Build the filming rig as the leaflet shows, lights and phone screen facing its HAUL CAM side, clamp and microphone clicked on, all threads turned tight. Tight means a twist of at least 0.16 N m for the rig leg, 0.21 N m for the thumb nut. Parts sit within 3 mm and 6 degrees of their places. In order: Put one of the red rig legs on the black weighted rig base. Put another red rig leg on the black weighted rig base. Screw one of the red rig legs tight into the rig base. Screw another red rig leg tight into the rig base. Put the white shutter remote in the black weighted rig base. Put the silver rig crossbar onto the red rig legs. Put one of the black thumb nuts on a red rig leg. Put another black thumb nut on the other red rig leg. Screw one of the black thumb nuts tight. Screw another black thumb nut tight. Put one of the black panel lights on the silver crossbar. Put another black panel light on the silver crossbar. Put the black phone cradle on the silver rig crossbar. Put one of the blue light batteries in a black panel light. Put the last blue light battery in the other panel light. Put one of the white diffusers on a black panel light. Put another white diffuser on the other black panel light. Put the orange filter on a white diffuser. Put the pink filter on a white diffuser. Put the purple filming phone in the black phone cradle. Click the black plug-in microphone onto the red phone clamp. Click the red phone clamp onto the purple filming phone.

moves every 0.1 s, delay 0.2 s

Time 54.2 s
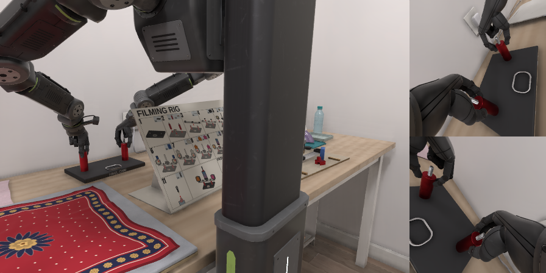C513 R419570517500600498416501554020t510522604i520556605m505554605r492534548l482534543e506493511 L392570483500600498511498401021t511476604i520443605m505442605r492465548l482466544e396489395

R499498497501552500500t505508498m500499500e469513475 L501498499501551499500t500494499i499504499m500505499
R499498497501541500500t502503500i500498500m500499500 L502498499502541498500t499497500i500502500m500502500
Rt499500500i500501500m500501500r501499501l500499500 Lt499500500i500499500m500499500r500501501l500501501
R499498498t500499500m500501500 L502499498501510499500t499501500m500498500
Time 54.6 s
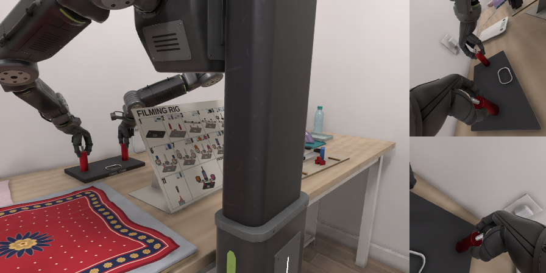C513 R419570517499600499462501592021t510521604i520556605m505554605r491535547l482535543e499498505 L391569484499600499455498411022t513477604i520443605m505443605r492464547l482465543e401495401

Rt501499500i500502500m500502500 L502499498i500498500m500498500
Rt501498500i500503500m500502500 Lt499502500i500497500m500497500
Rt501497500i500504500m500503499
Rt500497500i500502500
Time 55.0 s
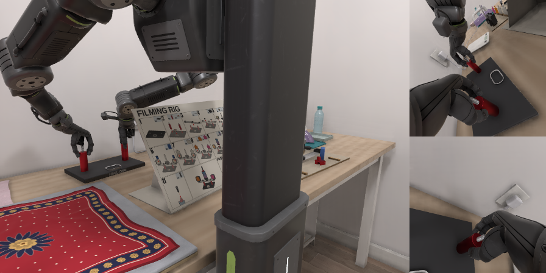C513 R418570516499600499469500595025t510520605i520558605m505557605r493534548l482534543e497498503 L391569483500600500447500415025t512478604i520441605m505441606r492466548l482466544e403495403

Rm500502500r500500501l500500501 Lt500502500r500500503l500500501
Rt501499500r499500502l500500503 Lt501502500r500501503l501501504
Rt502500500i500501500r499501504l500499502
R501500500m501501500r499500503l500499504 Lr500500502l500500503
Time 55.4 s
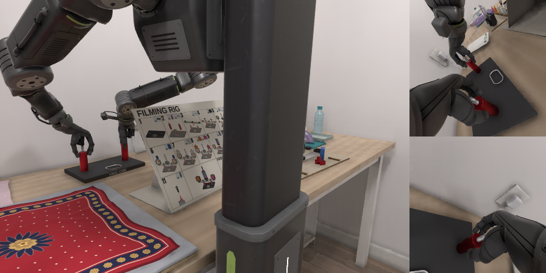C513 R418570516499600499469500595030t510517605i520560605m505560605r493534549l482534544e497498503 L391569483500600499447500415029t512481604i520439605m505439606r492466550l482466545e403495403

Rr500499503 Lt500501500r500500502l500500502
Rr500499502l501500503
R501499500r500500502 Lr500500502l500500501
Ll500500501
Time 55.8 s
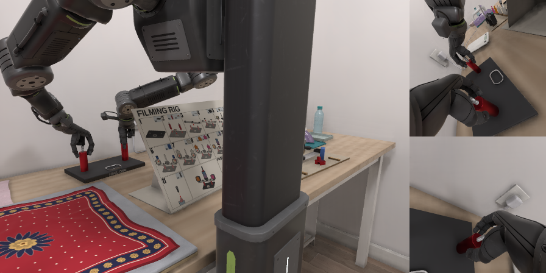C513 R418570516499600499469500595031t512517605i520561605m505561605r492533553l482533548e497498503 L391569483500600499447500415030t513482604i520439605m505439606r492466553l482467549e403495403

Rl500500501 Lr500500502
Rr500500501
R501499500500494500500 L501499499500494501500
R501499500500478500500 L500499499500477501500
R501499499500461500500 L500499499500461501500e481485479
R502499499500454500500 L502498499500453500500
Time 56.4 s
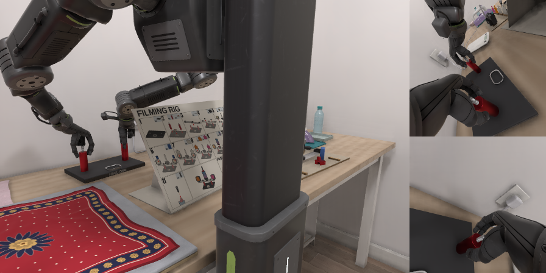C513 R418570517500600499466500594031t512517605i520561605m506561605r492533555l482533550e498498504 L391569483500600499450499414031t513482604i520439605m505439606r492466555l482467550e401495401

R502499499500454501500 L504498499501455500500e485476493
R502499499500456501500 L505498499502458499500e494494492
R501499499500457501500 L504499499502459499500e502514489
R501499498499457501500 L502498500502457500500
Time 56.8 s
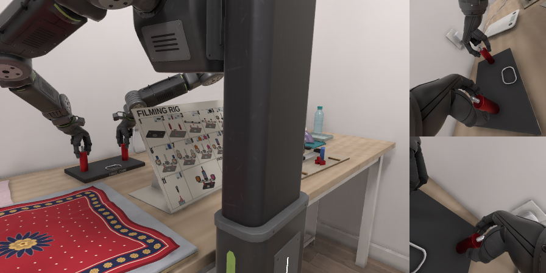C513 R418570517500600500426500567031t512517605i520561605m506561605r492533555l482533550e506494510 L391570483499600498497498400031t513482604i520439605m505439606r492466555l482467550e396488396

R501498499499457501500e493472510 L499498500501456501500
R501498499499458501500 L498498500501456501500
R500497502500461501500 L499499500501459501500
R499496503501464502500 L500499499501462501500
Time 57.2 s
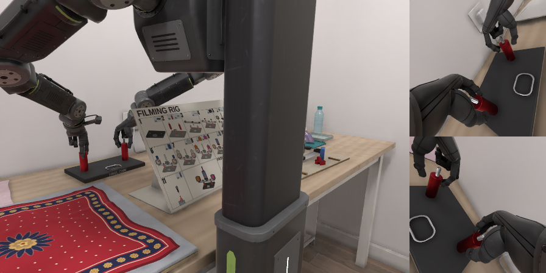C513 R419570516501600499403501524031t512517605i520561605m506561605r492533555l482533550e505487514 L392569483501600499543498410031t513482604i520439605m505438606r492466555l482467550e398496393

R498496502501466502500 L500499499500464501500
R500498499500463501500t500504500i500497500m500497500e500534485 L500499498500463501500t500497500i499503500m500504500
R501499499500453500500t500506500i500495500m500496500 L501500499499453501500t500495500i499505500m500506500
R502499498499447501500m500496500 L501500499499447501500i500505500m500506500e529509537
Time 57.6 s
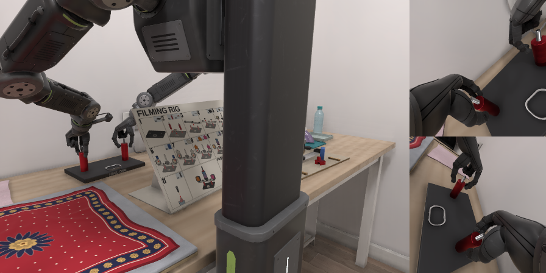C513 R418570517501600500401501483031t512517605i520561605m506561605r492533555l482533550e504489512 L391569484500600500577500436031t513482604i520439605m505439606r492466555l482467550e403501397

R502499497499458502500t500505500i500495500m500496500 L501500498499458501500t500496500i500505500m500505500
R502499496499481502500t500504500i500499500m500496500 L501500498499481501500t501500500i500501500m500502499
R502499497501515500500t500503499i500498499m499500500 L501500498499515500500t501495499i499502499m500503498r500500499
R502498498501540499500t501508498i499496499m500499499r500501498l500500498 L502499498499540500500t502490498i499504499m500505498r500500497l500500498
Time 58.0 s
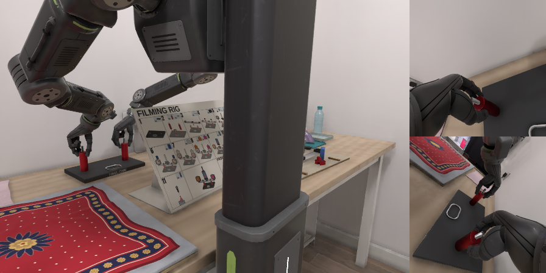C513 R418570517499600499423499437022t512522605i520558606m506555605r492533555l482533550e495495504 L391569484500600500598500482023t512479605i520444606m505444606r492466555l482467550e410503406

R502498497500549500500r500500497e531483525 L501499497500549500500t501491498l501500498e475489470
R501498497500547501500t502508498i499495499m500497499l501500498 L501499498500546500500i500505499r500500497
R501498497499541502500r500500498l501501498e505474514 L501499498500542499500l501500498
R501498496499539501500t503509498i499494499m500496499r500500498 L501499498500540499500m500506498r500500498
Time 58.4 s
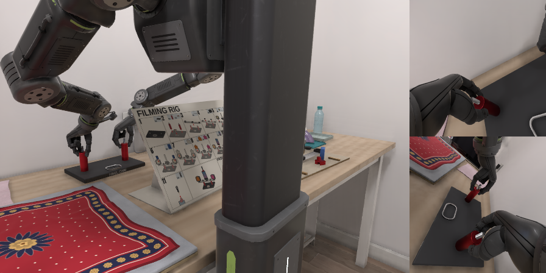C513 R419570517501600501404502471020t511524604i520558605m505556605r492534553l482533548e505491512 L391569484499600499584500446021t514477604i520443606m505444606r492466553l482467548e403500398

R501498495499540501500m500497500r500500498l500500498 L501499498500542499500r500500498l500500498
R500498496499543501500 L502499498500544499500
R500498497500545502500t504509498r500500498l500500498 L502499498500545499500r500500498l500500498
R500498498501546502500 L502499498500544499500
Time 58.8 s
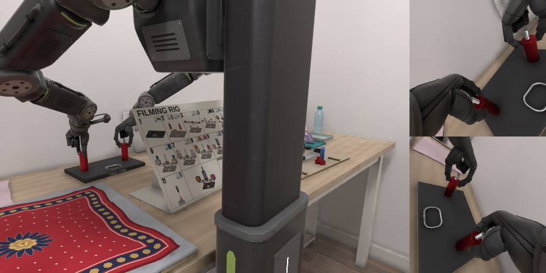C513 R419570517502600499401502516020t510523604i520557606m505555605r492534551l482533546e506488514 L391569484499600499550499414021t513477604i520443606m505444606r492467550l483467546e398496393

R499498498501545501500t506510498m500497499r500501498l500501498 L501499498501543499500
R499498498501546500500 L500499499501544499500r499499499l500499499
R499498498501548500500e476515480 L500499499501548499500
R499498498501552500500t506510498i500497499m500499499r500501499 L500499499501552499500
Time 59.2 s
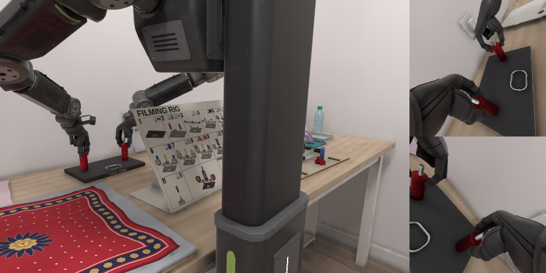C513 R419570517500600499422501562020t510522605i520556605m505554605r492534549l482534544e506495510 L391569483499600498502498400021t512477604i521443606m505443606r492467549l482467544e396490395

R499498498501544500500t503505499i500498499 L502498499501544498500t500497499i499503499m500503499
Rt500501500i500501500m500501500r500500501 L503498498502528498500t499500500i499500500m500499500r501501500l500501500
R499498498500501500500t500499500r500499501 L502499498501501499500t499501500i500499500m500498500
R500498498500476500500i500503501m500502501 L501499498500475501500t499501500i500498500m500498500e487491485
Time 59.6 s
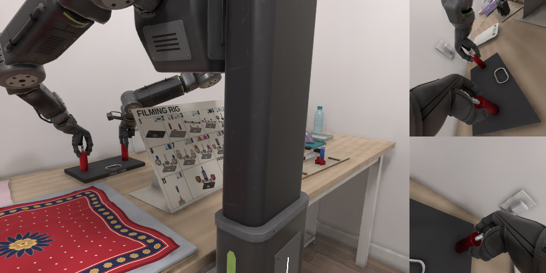C513 R419570517499600499464500593021t509521605i520556605m505554605r492535548l482534543e499499504 L391569484499600499452498412022t513478604i520443605m505443606r491466548l482466544e402495402

R501499498500459500500t502499500i500503500m500502500 L501499498500458501500t500502500i501497500m500498500
R502499499500454500500t502498500i500504500m500503500e521485520 L502498499501453500500t500503500i500497500m500497500
R502499500500455500500t502497500m500506500r500500502l500499502 L504499498502455499500i500498500e488482492
R502499500500457500500t502498500m500504500l500499504 L504499499502458499500i500498500r500500501l500500501e497501491
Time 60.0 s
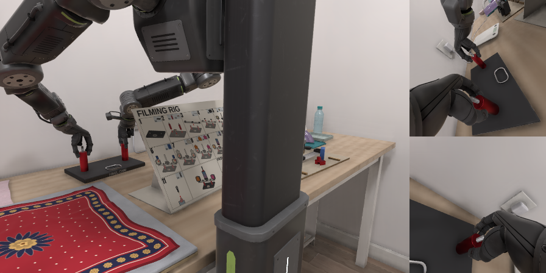C513 R418569516500600500442500582026t510519605i520559606m505557605r492534549l482534543e504497508 L391569483498600498476497403027t512479604i521440606m505440606r492467548l482467544e397491397

R501499500500457500500t502500500r500500504 L504499500501458499500t500501500i500499500r500500502l500500503e505519489
R502500499499456500500 L501498500501457500500t500501500i499500499m500501499r499499504l501501503e509525492
R502499499499455500500r500500503l500500501 L499497500501455501500r499500503l500500504
R501498500499457501500l500500501 L499497500501456502500i500501500m500501500
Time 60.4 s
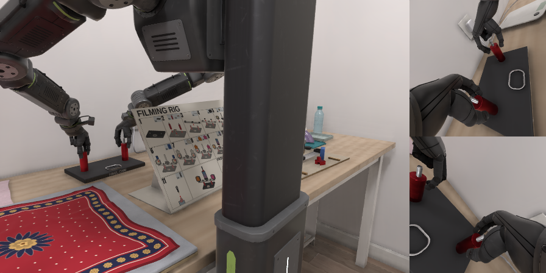C513 R418570516501600500410501544031t512517605i520561606m505561605r492534552l482533547e507491513 L392570483501600498523498403031t512481604i521438606m505438606r492467550l482467546e397493393

R500497502500461501500r500500502l500500503 L499498500501458502500r500500502l500500501
R499496503501464502500 L499499499501461501500l501500501
R499497501500464502500t500503500i500498500m500499500e500528488 L500500499500463501500t501500500i500501500m500502500r500499503l501500502
R500498500500457501500t500507500i500494500m500495500 L501500499500456501500t501496500i500505500m500506500e521511526
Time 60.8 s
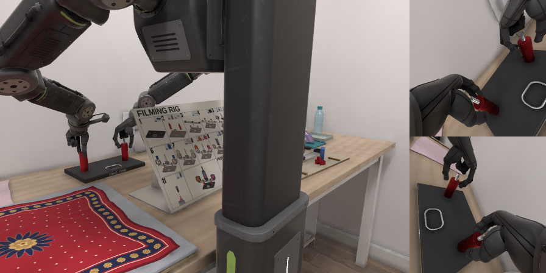C513 R419570516501600500400501497031t512517605i520561606m505561605r492534555l482533549e504486514 L391569483500600499566499425030t512482604i520439605m505439606r492467553l482467549e401499395

R501500499500446501500 L501500499499446501500l500500501
R501499497499452501500t500506500i500494500m500495500 L502500499500452501500t500496500i500505500m500506500
R502499495498469502500t500502499i500497499m500499500 L502500498499469500500t500499500m500500499
R502499497500501501500t501506498i500495498m500499499l501500499 L501500498499502500500t501497499i499502499m500503498l500500499
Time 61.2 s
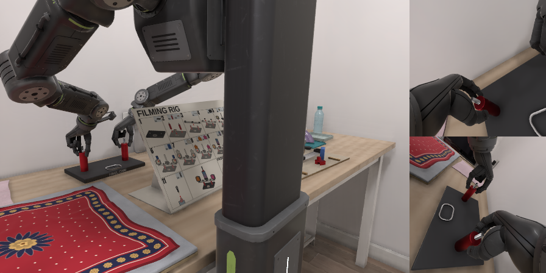C513 R418570517501600501414501450022t512522605i520558606m505557605r492534555l482533550e498495506 L391569484500600500594500467023t513479604i520443605m505443606r492466555l482467550e409503404

R502499498501532499500t501510497i499494498m500498499r500500497l501500498 L502500498499532500500t502492498i499503499m500505498r500500497l500500498e483493481
R502498498501548499500t502509498i499495499 L502499497500548500500t502491498l501500498
R502498497500549501500i499494499l500500498 L502499498500549500500t500492498i499504499l501500498
R501498497499544502500t503509498r500500498l500500498 L501499498500544500500m500506498r500500498l501500498
